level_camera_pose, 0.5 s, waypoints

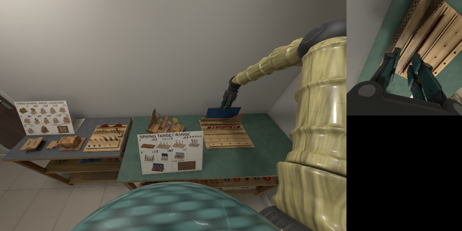R 438 643 736, 0 100 0, 28 0 -96, 26. Base. Camera 1665, 0 71 70, 100 0 0
R609661434500600500528500404026 B500500500

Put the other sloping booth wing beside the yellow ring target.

R651669432500600500504500400026
